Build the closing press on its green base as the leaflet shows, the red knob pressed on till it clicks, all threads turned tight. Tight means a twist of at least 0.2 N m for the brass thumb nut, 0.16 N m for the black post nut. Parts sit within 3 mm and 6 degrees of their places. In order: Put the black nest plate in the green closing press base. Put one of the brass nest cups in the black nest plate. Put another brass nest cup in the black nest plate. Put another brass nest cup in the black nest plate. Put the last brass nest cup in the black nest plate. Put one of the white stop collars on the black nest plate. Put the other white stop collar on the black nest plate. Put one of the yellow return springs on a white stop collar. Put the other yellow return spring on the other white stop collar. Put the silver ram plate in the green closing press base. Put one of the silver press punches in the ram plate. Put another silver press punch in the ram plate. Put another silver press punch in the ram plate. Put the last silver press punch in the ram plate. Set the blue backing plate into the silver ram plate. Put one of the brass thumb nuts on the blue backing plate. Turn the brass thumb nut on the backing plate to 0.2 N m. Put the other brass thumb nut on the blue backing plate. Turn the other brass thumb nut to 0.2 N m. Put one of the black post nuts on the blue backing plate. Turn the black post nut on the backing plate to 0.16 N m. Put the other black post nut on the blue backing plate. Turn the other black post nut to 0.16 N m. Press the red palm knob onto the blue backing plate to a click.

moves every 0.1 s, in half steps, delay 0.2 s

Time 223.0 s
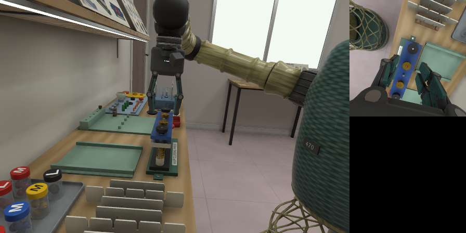C518 R495537394499600500400499499052e521499511

R506516620500502500500e580528597
R506524616500502500500e581536589
R509538611e583538582
R510554603e582538573
R511568585504502499500e568538557
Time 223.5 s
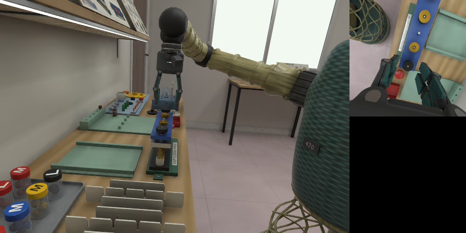C518 R497543427499600497400499501052e543508537

R512580565e554540543
R508574540504500499500e534536528
R507558521
R503534507
R502514502
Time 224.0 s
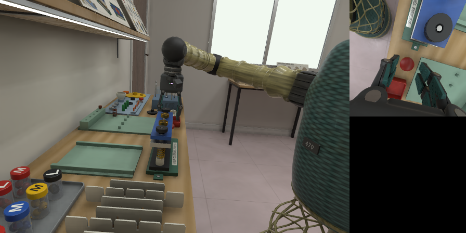C518 R499563443500600500400500502052e557517548

R500504500
hold
hold
hold
R500500500
hold
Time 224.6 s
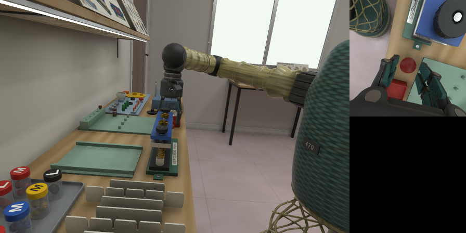C518 R499564444500600500400500502052e557518549

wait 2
R500508498
R498516500
R498522500
R500524500
R500518498
R500510498
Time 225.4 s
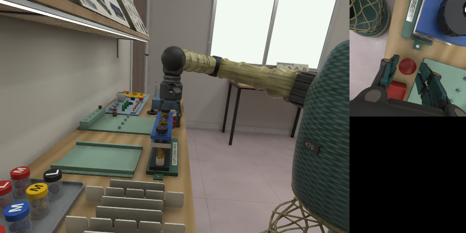C518 R499569444500600500400500502052e557519549

hold
R502502500
R502500500500500500478
hold
hold
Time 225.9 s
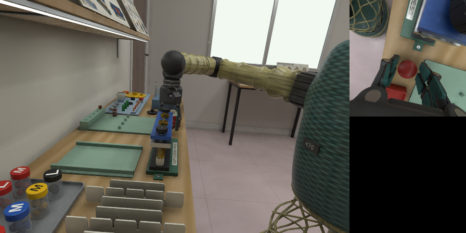C518 R499571444500600500400500502052e557520549

hold
hold
hold
R500488498
R500472498
R501448492e493486495
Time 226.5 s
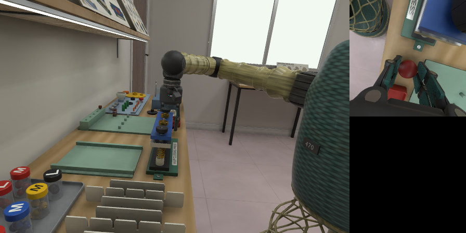C518 R499570444500600500400500502040e557519549

R500426484e484476487
R500408472e471466477
R503396456502500498500e457458467
R501398439
R498408423
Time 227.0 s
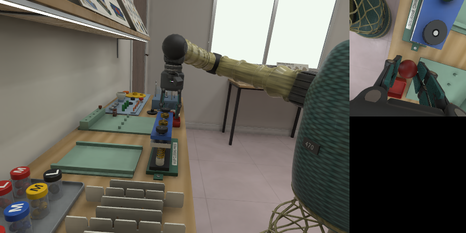C518 R500548438500600500400500502040e551512544

R492432406e426454430
R488458393e423458421
R485488390e436442419
R484508396498500502500
R488522421
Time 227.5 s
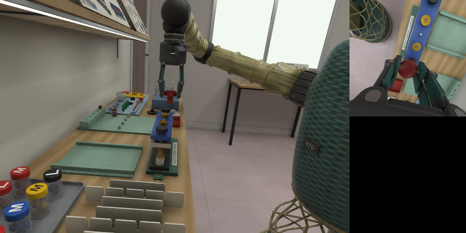C518 R498533415501600501400501502040e532496524

R489532452
R493528477
R500516490
R501506496
hold
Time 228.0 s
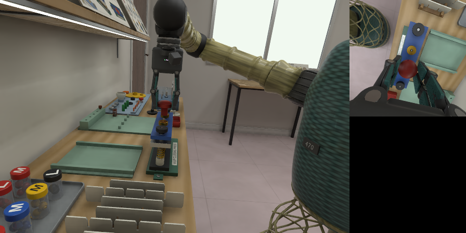C518 R495539399500600501400500502040e525494515

hold
hold
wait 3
R502502500
R502506498
R502510498e497512504
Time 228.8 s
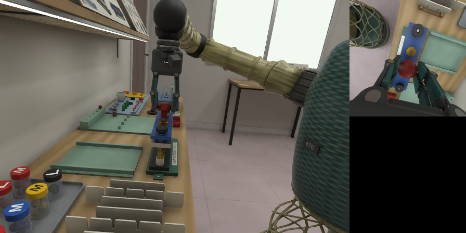C518 R495539399500600500400500502040e525495515

R502512498
R502512500
R500512500
R500508500
hold
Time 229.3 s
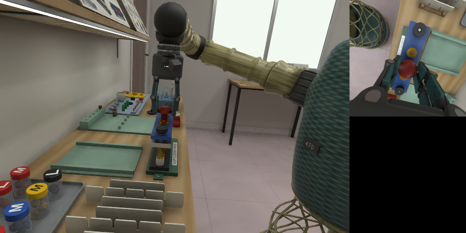C518 R495543399500600500400500502040e525497515

hold
R500508498
R500514498
R500520498
R500524500
R500524500
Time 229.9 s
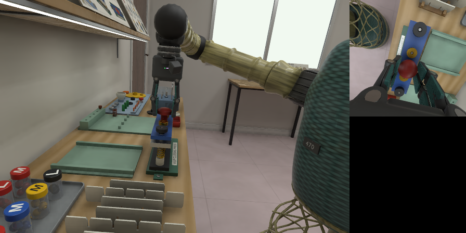C518 R495543399499600500400499502040e525497515

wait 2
R500514500
R500506498
R500500498e498504500
R502496500e498506500
R502494500
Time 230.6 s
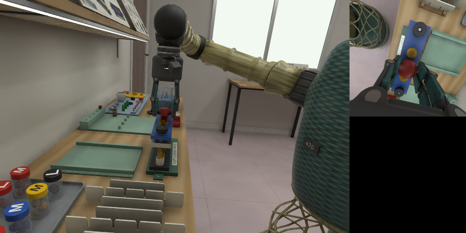C518 R495543399500600500400500502040e525497515

hold
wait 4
R500494498500500500515
hold
hold
hold
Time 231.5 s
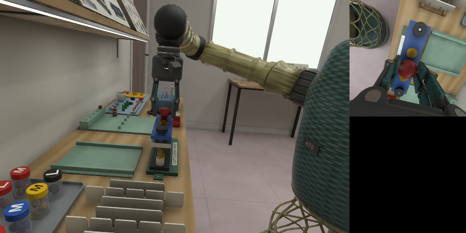C518 R495542399499600500400499502055e525497515

R500500500
R502488500
R502472500
R504452503
R509438509500500498534e512476504
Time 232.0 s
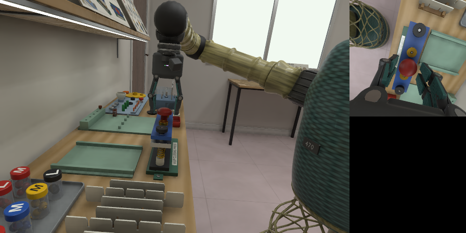C518 R495538400500600500400500502055e525495515

R520432529e523480520
R529434545500500500500e535482534
R531440545
R525454534e536474528
R515472521e530468517
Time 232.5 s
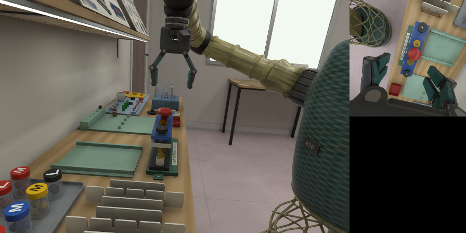C518 R501522408499600500400499502089e533489521

R508486511e521472507
hold
hold
hold
hold
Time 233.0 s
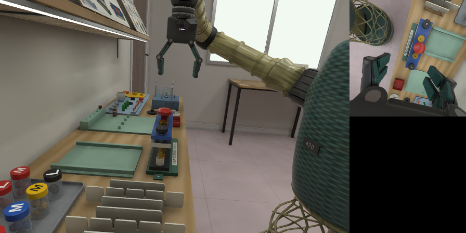C518 R503518411500600500400500502089e537484524

hold
hold
hold
hold
hold
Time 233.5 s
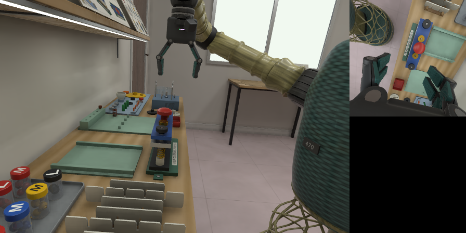C518 R503518411500600500400500502089e537484524

hold
hold
hold
hold
hold
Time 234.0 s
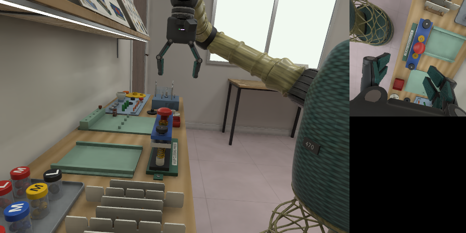C518 R503518411500600500400500502089e537484524

done
